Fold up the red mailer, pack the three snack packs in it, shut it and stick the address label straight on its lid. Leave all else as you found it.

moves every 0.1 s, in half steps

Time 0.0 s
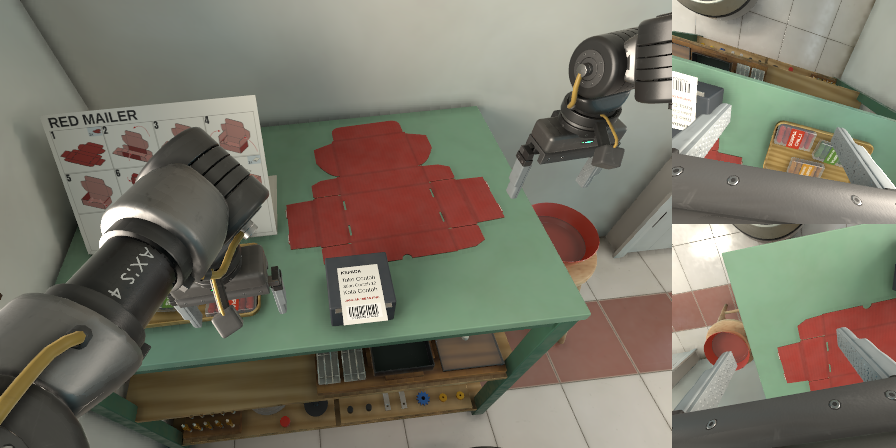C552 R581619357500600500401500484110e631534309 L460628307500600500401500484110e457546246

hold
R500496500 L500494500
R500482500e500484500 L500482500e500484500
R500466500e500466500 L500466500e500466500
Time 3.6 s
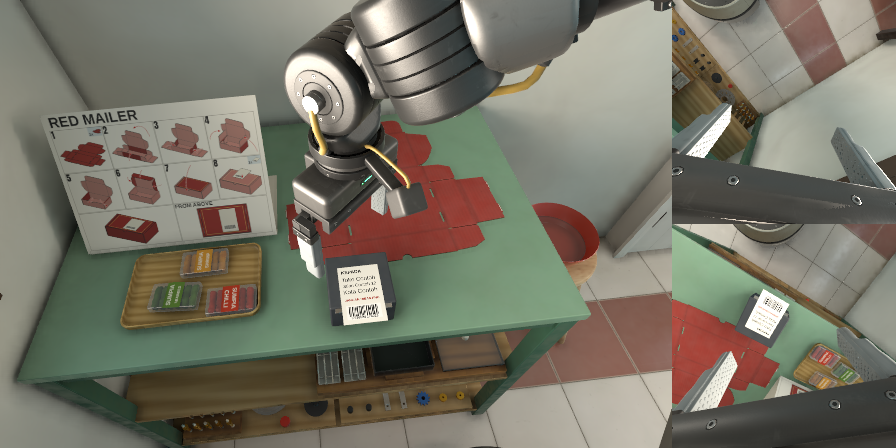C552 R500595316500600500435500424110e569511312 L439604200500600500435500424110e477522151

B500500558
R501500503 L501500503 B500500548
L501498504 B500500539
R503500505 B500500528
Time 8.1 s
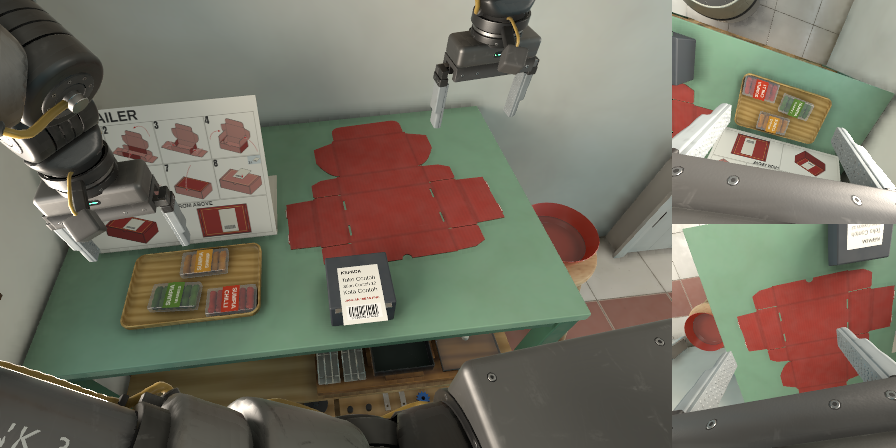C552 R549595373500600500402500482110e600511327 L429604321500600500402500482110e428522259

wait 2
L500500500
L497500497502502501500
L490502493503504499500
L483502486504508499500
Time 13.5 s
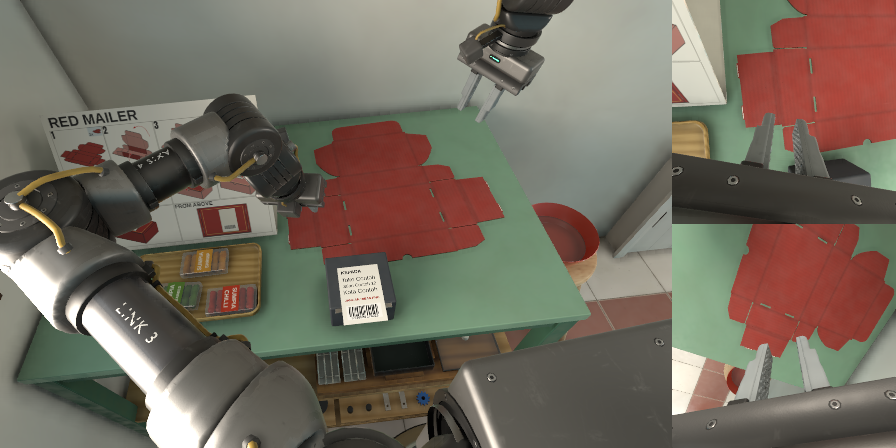C552 R555606392483598512436480574021e617523344 L479645374514590541598492484014e424574304

R523546562502600520472 L486524567491484510500
R525556562500602519500 L486526567491482510500
R523572560499602516500 L487526569491482510500
R525584560497600516500 L487526567493482510500
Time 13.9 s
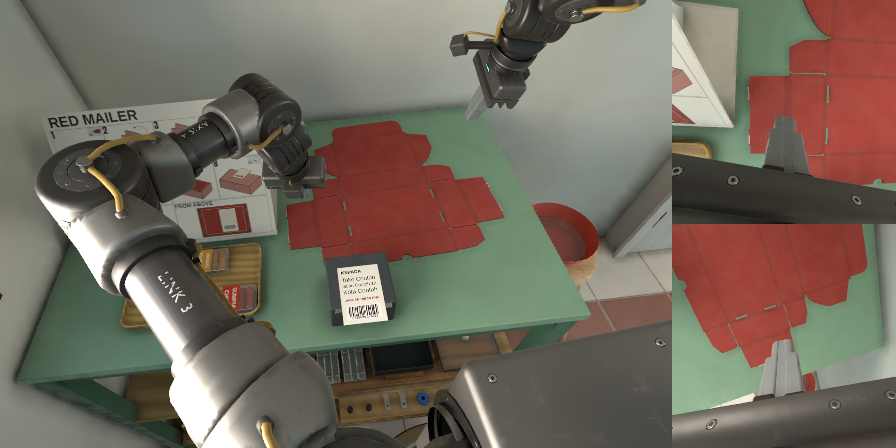C552 R560619404483596524502476597000e622534353 L476650388503594535600498496000e434575316

R526596558498600514500 L487524567493484508500
R526600556496602513500 L486522567493484508500
R525602554496602513500 L486524567491484508500
R525602554496602513500 L486524565491484510500
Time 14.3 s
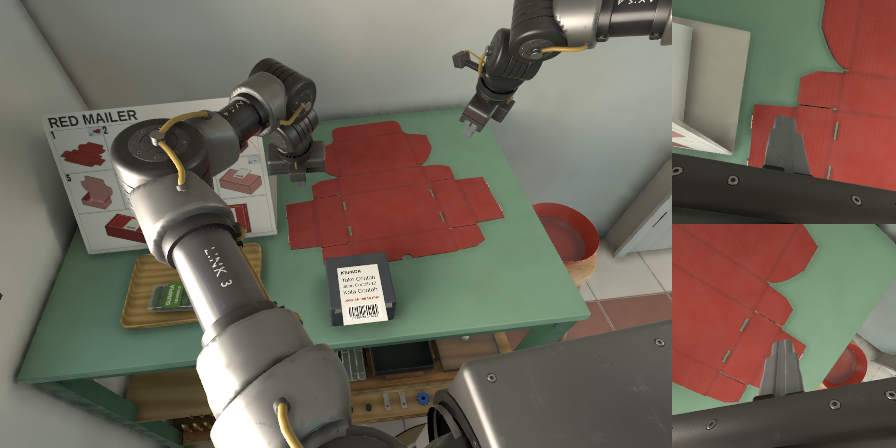C552 R565638415493595529566483573000e618551360 L473655401495595529600503507000e447576327

R527604554496600511500 L490522558493486508500
R526600552496596511500 L491516550494488506500
R519578539497578510500 L494510534496492505500
R511550524498552506500 L496506520499494504500
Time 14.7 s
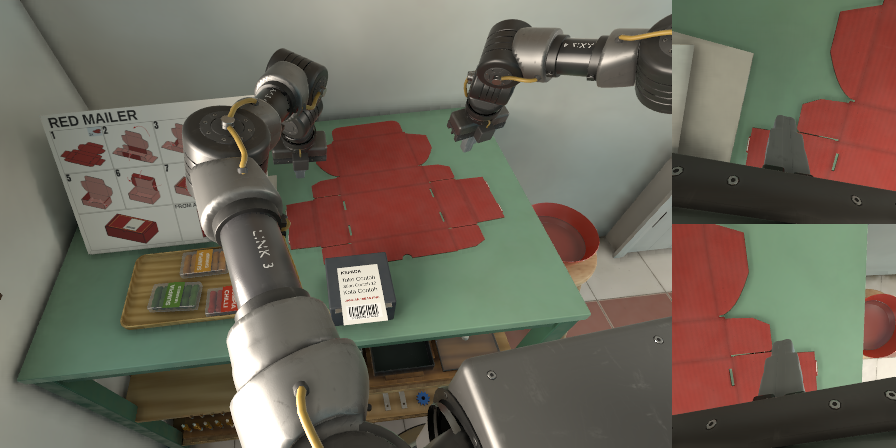C552 R570655424502596527596490527000e609569364 L472658409489596525599507514000e463578335

R505524512501526503500 L498502508
R499508502502508501500
hold
R498498499500500500500
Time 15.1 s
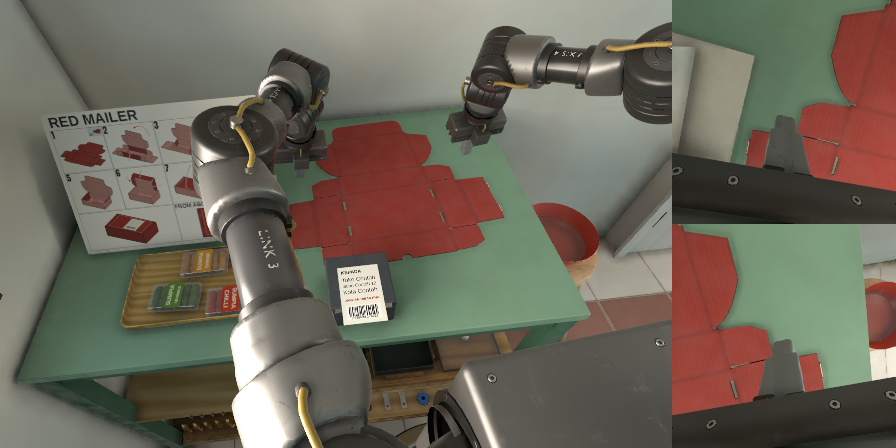C552 R570659426505596527598491515000e607573364 L471658410488596525598508515000e465579336

hold
hold
R497528501 L504528501
R494556500 L508556500
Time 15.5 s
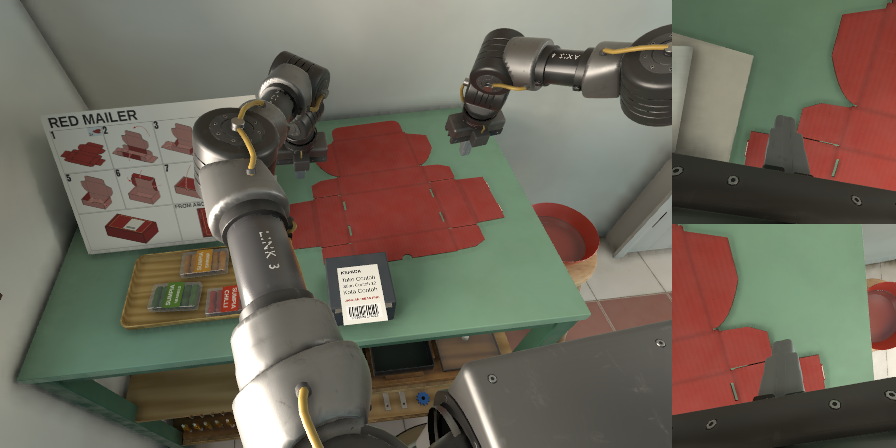C552 R570661426505596527598491515000e606574364 L472662410488596525598508515000e465580336

R492572500 L510572501
R493560502 L507560504
R494546500 L508546502
R496530499 L506528500
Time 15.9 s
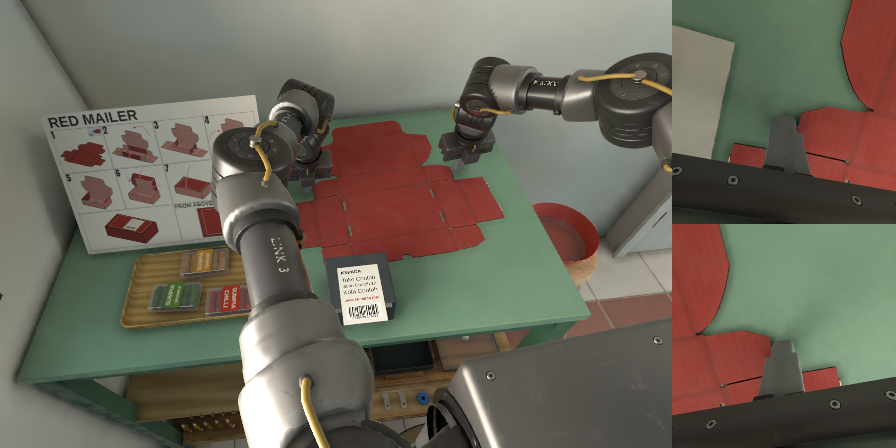C552 R568673426505596527598491515000e602584363 L474673411488596525598508515000e468588337

R496512499 L507514498
R494506498 L506504500
R490502497 L510502501
R486502498 L514502502
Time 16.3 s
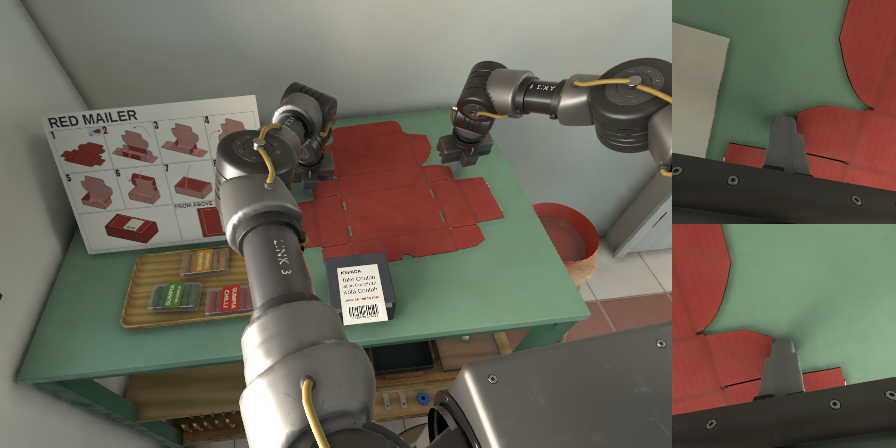C552 R567674426505596527598491515000e601585363 L475674411488596525598509515000e469589338

hold
R492500500 L508500502
R492492500 L506492502
R492480500 L508480502
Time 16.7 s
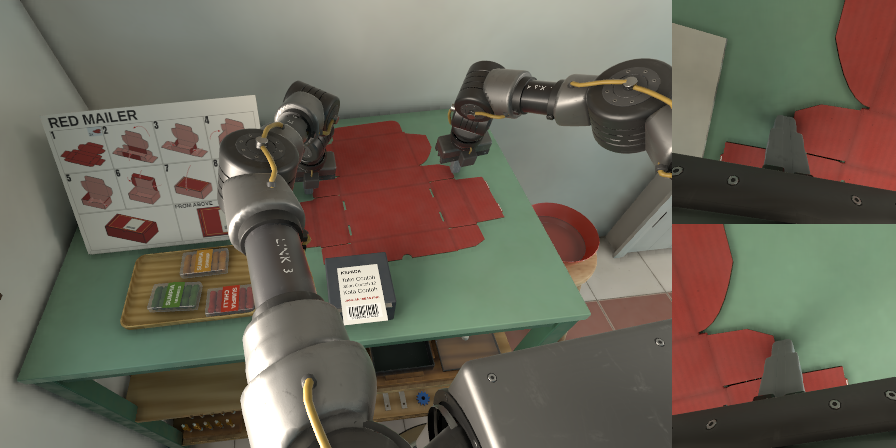C552 R567673426506596527598490515000e600585363 L475673411487596525598509516000e470589338

R490468499 L510468501
R487462496 L516462501
R480462496498498506500 L520462502500500494500
R474462496498498512500 L526462504501500490500
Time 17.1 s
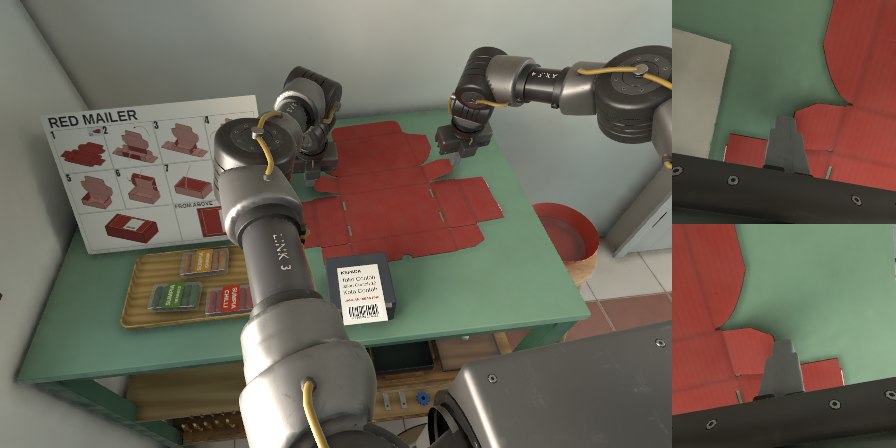C552 R565666425504596527598492516000e600581363 L477666411488596525598508516000e469585338

R468464494497500518500 L534464506503500482500
R460466494497500524500 L539466508503502476500
R452472492496500528500 L548472508504502472500
R446482492495500530500e531492508 L551480510504500472500
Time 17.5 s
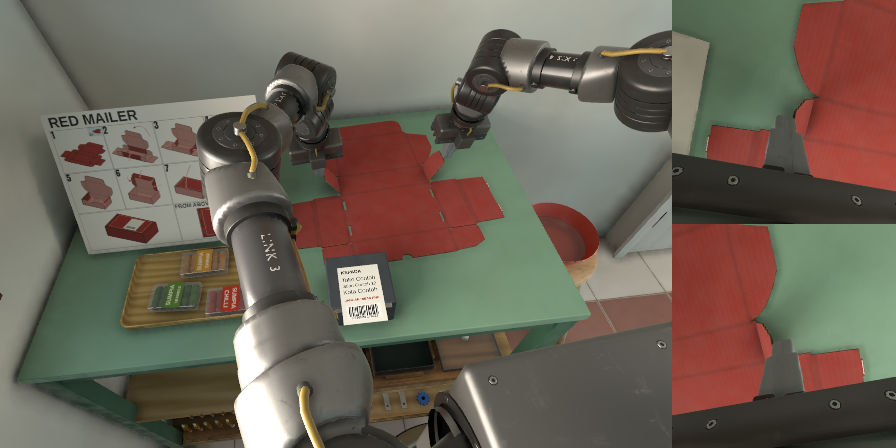C552 R559660424491596525599505515000e605576364 L483660412501596527599495516000e466582337

R445490494495500524500e510498503 L558490510503500476500
R442496492497498516500e486504498 L562500511502500482500
R442506490499498510500e469510492 L562512509501502490500
R444516493500500508500e464518489 L556526509500500494500
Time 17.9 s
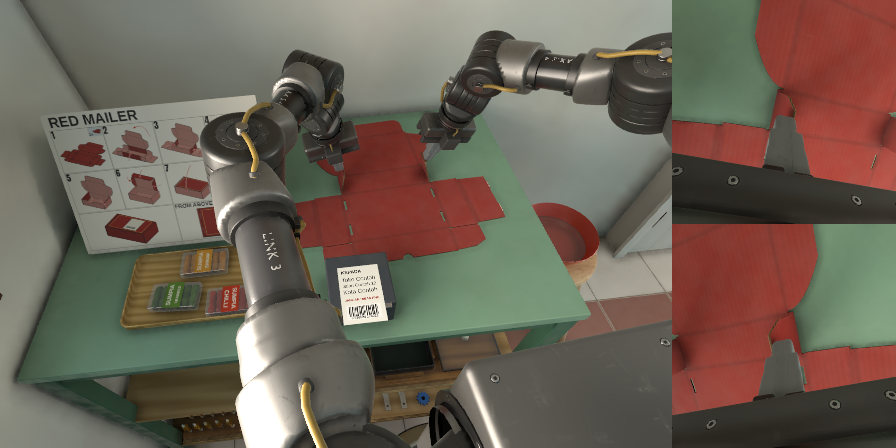C552 R547659422479595523597517516000e604577363 L495658414513595529597482515000e467582337

R451530495 L548540507499500496500e531524509
R458542495499500504500 L538552506499500496500
R467542498 L522556505
R478546497499500502500 L516552503
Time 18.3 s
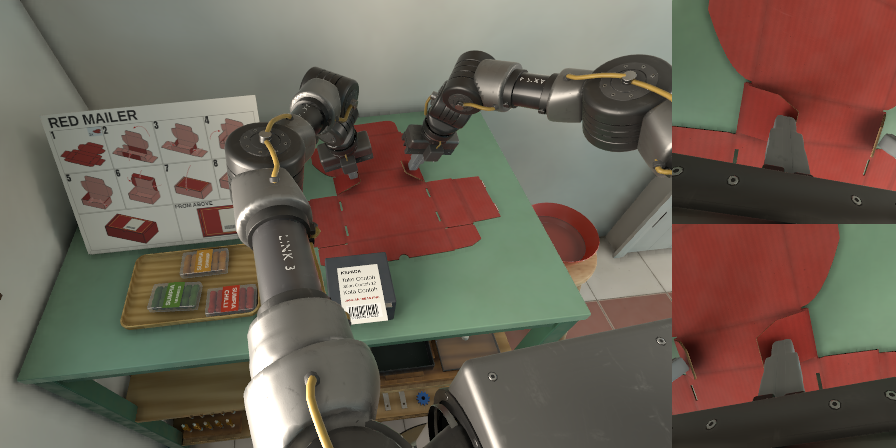C552 R538667421477595522597520515000e596583361 L503667416516595528597479515000e473587339

R490536499 L512536502
R497530497 L508528500
R499518497 L504516499
hold
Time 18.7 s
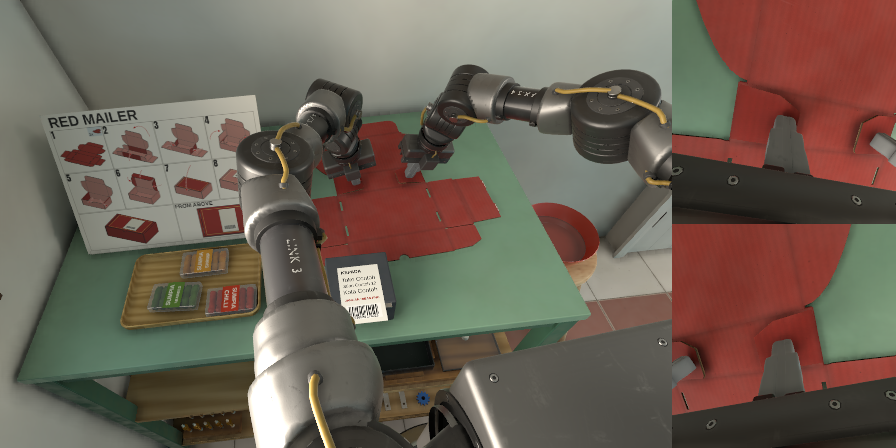C552 R537672421476594522597521515000e593587360 L504671416516594529597479515000e475591339

L500504500
hold
hold
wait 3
R499500502501500498500
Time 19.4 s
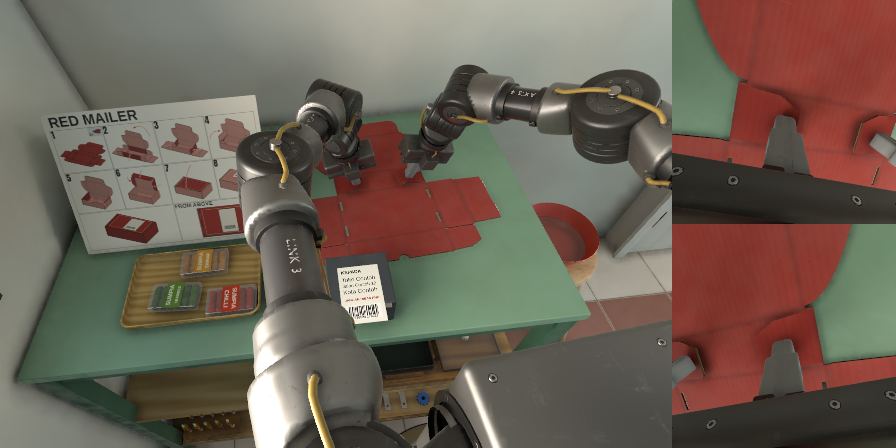C552 R537672421476594523597521515000e593587360 L504671416516594529597479515000e475591339

R501492503501500490500 L498494499500500508500
R506480502503500484500 L494482498497500516500
R512466502502500486500 L488468498497500516500
R522458503 L478460497
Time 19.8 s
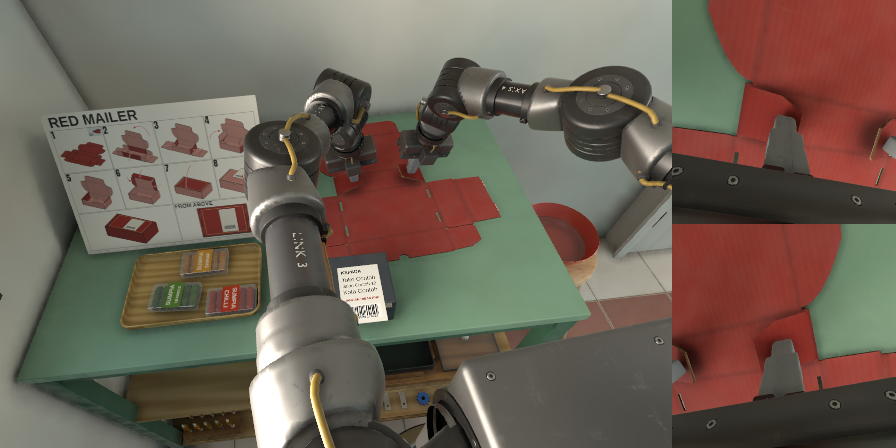C552 R539667421484596524598512516000e589585358 L503667416508596527598488515000e478588340

R534458504 L468458494
R542464507 L458462493
R538478506 L461476492501500498500
R529490501 L466488487
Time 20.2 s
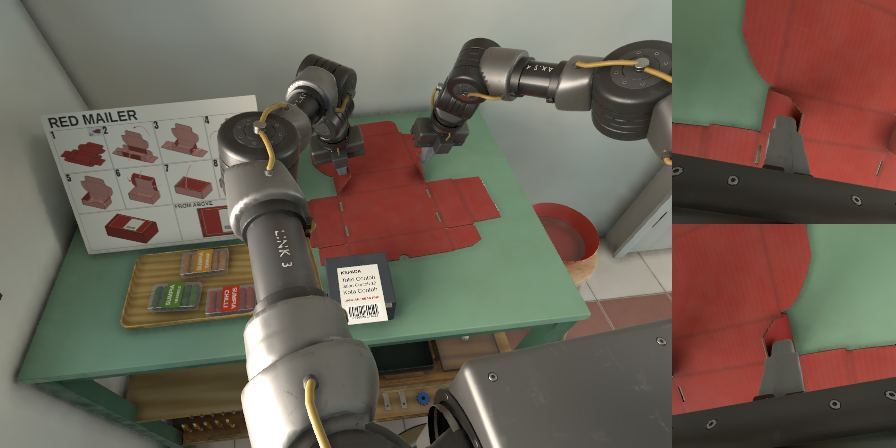C552 R546661422484596524598512515000e597578362 L496661414508596528598487515000e472583339

R530496491499500502500 L470498470499498497500
R534498477 L475498452497494495540
R532498458497506503500 L495502442493482489540
R518498436492514504500 L520506443486466485540
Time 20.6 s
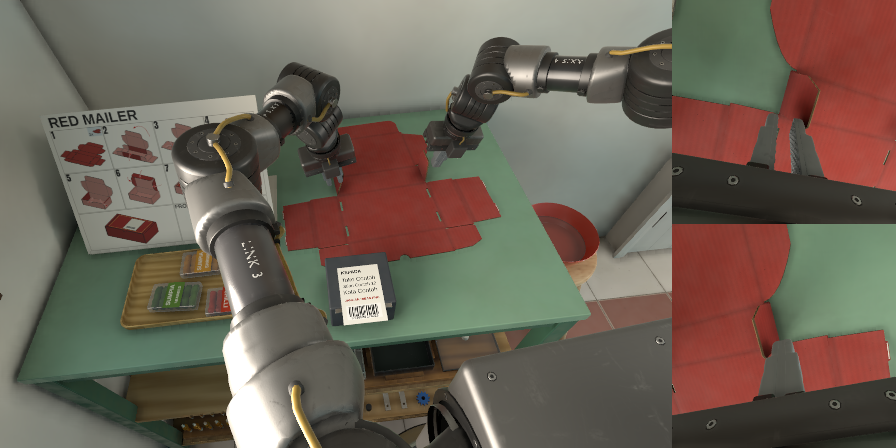C552 R552661416483596523598514513000e609576365 L493661405511596526596483524022e460583334

R498502420489528503500 L540514458475446478535e510512507
R484506411484540503500 L551516478469430472500e537508516
R466510406478554504500 L559520493464418466500e554508523
R458508407474564504500 L559518499464414466500e554514523
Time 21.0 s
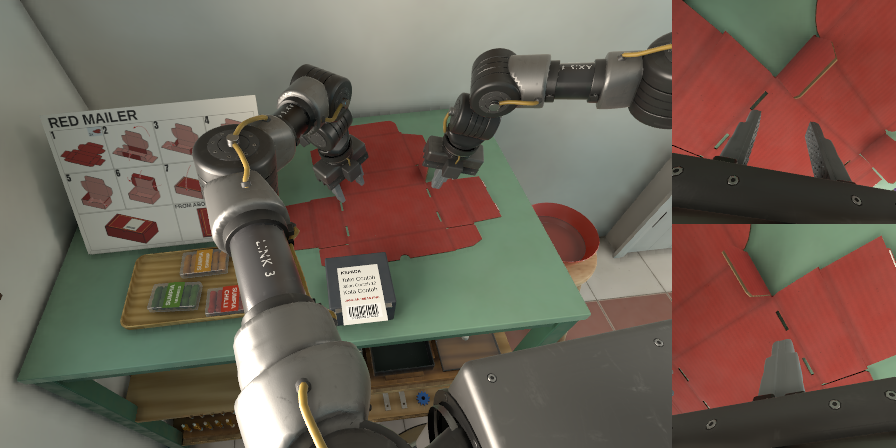C552 R548662399486598517597517482000e612576365 L503664401521597513568476569050e464586336

R449510402472570504500e450508491 L561518500464414466500
R447510402472572504500e449498488 L563518501463412465500
R446508404472572504500e455500490 L560516502463414465500
R447506406472572504500e459498489 L558516503466420467500
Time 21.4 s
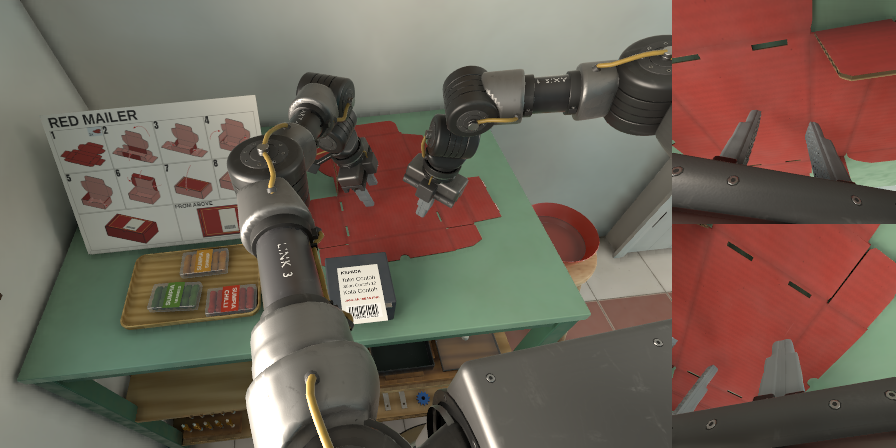C552 R538663380488599504575511435000e603577363 L515668401538592506511489599050e474592339

R448508404472572504500e465512491 L545520503475438473500
R447510406474570504500e473518494 L529528501483458482500
R448506411474568504500e478520495 L514526502492480491500
R454506419475562505500e484524497 L506530500
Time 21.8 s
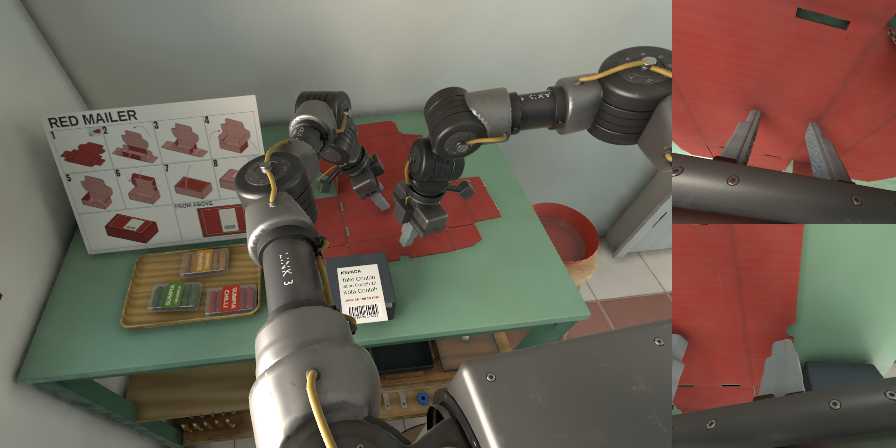C552 R527665361485599492536498407000e597580362 L520673402547588507484500599050e475599338

R465506437482548505500 L502524501
R477502459489532503500 L500526500
R488504484493516502500 L500526500499500502500
hold
